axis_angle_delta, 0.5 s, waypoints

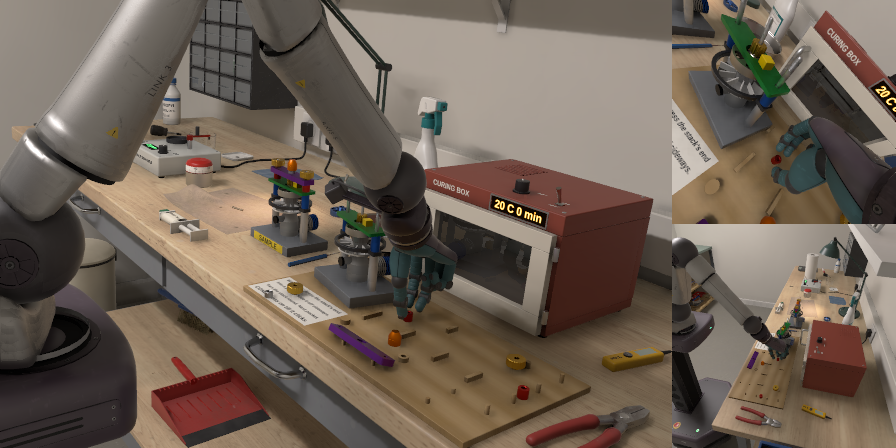R 572 -24 35, -1 0 -100, 94 34 0, 22, tips 15 28 124, 24 66 125, 6 65 125, -10 40 66, -22 39 60. Base. Camera -97 -702 456, 58 75 -31, 80 -59 7

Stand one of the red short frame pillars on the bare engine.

position: 0.0 0.1 -1.1; rotation: 0.26 -0.83 -0.49 0.1; gripper: 1.7; thumb: 0.0 0.3 0.0; index: 0.0 -0.4 0.0; middle: 0.0 -0.3 0.0; ring: 0.0 0.0 0.0; little: 0.0 0.0 0.0
base: 0.0 0.0 0.0
